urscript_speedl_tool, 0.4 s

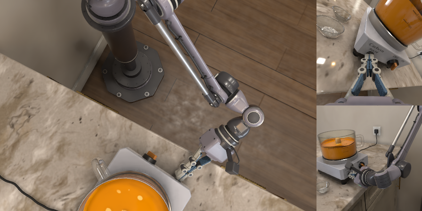R 62 797 -82, -70 36 -61, -69 -57 45, 0. Camera 848, 0 99 12, 100 0 0

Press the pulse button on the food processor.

speedl(in_tool([-0.001, 0.000, -0.003, 0.00, 0.00, 0.00]), a=5)
rq_move(255)
